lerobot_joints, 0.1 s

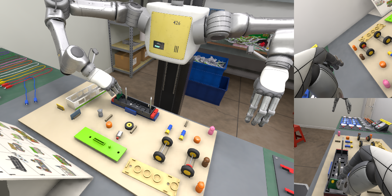R joints 85 63 -110 106 -23 39 121, 462 -90 87, -46 17 -87, 23 97 7, 0, tips 18 45 133, 20 57 136, 7 48 68, -11 47 61. L joints 120 127 -121 129 -99 54 -154, 413 436 185, 0 0 -100, -100 1 0, 104, tips 9 10 133, 25 -112 135, 6 -113 135, -11 -113 131. Torso joints 649. Base. Camera 943 293 505, -73 -35 -59, -47 88 6
{"right_j1.pos": 85.1, "right_j2.pos": 63.0, "right_j3.pos": -109.7, "right_j4.pos": 106.0, "right_j5.pos": -23.2, "right_j6.pos": 38.6, "right_j7.pos": 120.6, "right_grip.pos": 0, "right_thumb_x.pos": 17.7, "right_thumb_y.pos": 44.8, "right_thumb_z.pos": 133.4, "right_index_x.pos": 20.5, "right_index_y.pos": 57.4, "right_index_z.pos": 135.7, "right_middle_x.pos": 6.9, "right_middle_y.pos": 48.4, "right_middle_z.pos": 67.6, "right_ring_x.pos": -10.7, "right_ring_y.pos": 46.6, "right_ring_z.pos": 60.5, "left_j1.pos": 120.0, "left_j2.pos": 127.3, "left_j3.pos": -120.6, "left_j4.pos": 128.7, "left_j5.pos": -98.6, "left_j6.pos": 53.8, "left_j7.pos": -153.9, "left_grip.pos": 100, "left_thumb_x.pos": 8.8, "left_thumb_y.pos": 9.9, "left_thumb_z.pos": 133.1, "left_index_x.pos": 24.9, "left_index_y.pos": -112.4, "left_index_z.pos": 134.9, "left_middle_x.pos": 6.5, "left_middle_y.pos": -112.6, "left_middle_z.pos": 135.3, "left_ring_x.pos": -11.4, "left_ring_y.pos": -113.2, "left_ring_z.pos": 131.3, "t1.pos": 649.3, "forward.pos": 0.0, "left.pos": 0.0, "turn_left.pos": 0.0}

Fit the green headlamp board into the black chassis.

{"right_j1.pos": 85.1, "right_j2.pos": 62.5, "right_j3.pos": -109.7, "right_j4.pos": 105.8, "right_j5.pos": -23.2, "right_j6.pos": 38.4, "right_j7.pos": 120.6, "right_grip.pos": 0, "right_thumb_x.pos": 25.7, "right_thumb_y.pos": 59.7, "right_thumb_z.pos": 127.4, "right_index_x.pos": 21.1, "right_index_y.pos": 40.3, "right_index_z.pos": 128.4, "right_middle_x.pos": 6.9, "right_middle_y.pos": 48.4, "right_middle_z.pos": 67.5, "right_ring_x.pos": -10.7, "right_ring_y.pos": 45.9, "right_ring_z.pos": 60.8, "left_j1.pos": 120.0, "left_j2.pos": 127.2, "left_j3.pos": -120.6, "left_j4.pos": 128.7, "left_j5.pos": -98.6, "left_j6.pos": 53.8, "left_j7.pos": -153.9, "left_grip.pos": 100, "left_thumb_x.pos": 8.8, "left_thumb_y.pos": 9.9, "left_thumb_z.pos": 133.1, "left_index_x.pos": 24.9, "left_index_y.pos": -112.5, "left_index_z.pos": 134.8, "left_middle_x.pos": 6.5, "left_middle_y.pos": -112.6, "left_middle_z.pos": 135.3, "left_ring_x.pos": -11.4, "left_ring_y.pos": -113.2, "left_ring_z.pos": 131.3, "t1.pos": 649.2, "forward.pos": -0.2, "left.pos": -0.2, "turn_left.pos": 0.0}
